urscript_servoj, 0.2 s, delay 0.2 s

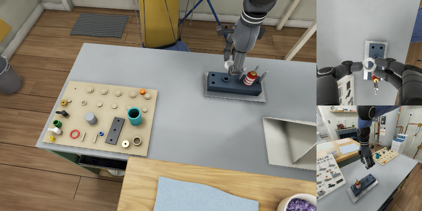R joints 109 14 -115 86 -71 20 4, 847 -1 191, 0 1 -100, -92 39 0, 27, tips 0 -27 159, 15 23 160, -15 23 160. Torso joints 673. Base. Camera 1214 -357 704, -47 11 -88, 26 96 -2
servoj([1.9042, 0.2509, -2.0120, 1.4941, -1.2352, 0.3422, 0.0650])
rq_move(210)
set_thumb([0.000, -0.027, 0.159])
set_index([0.015, 0.023, 0.160])
set_middle([-0.015, 0.023, 0.160])
set_torso([0.673])
set_base([0.000, 0.000, 0.0000])

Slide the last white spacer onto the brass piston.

servoj([1.8893, 0.1044, -1.9888, 1.3710, -1.2470, 0.3771, 0.0974])
rq_move(234)
set_thumb([0.000, -0.021, 0.157])
set_index([0.015, 0.018, 0.158])
set_middle([-0.015, 0.018, 0.158])
set_base([0.000, 0.000, -0.0002])
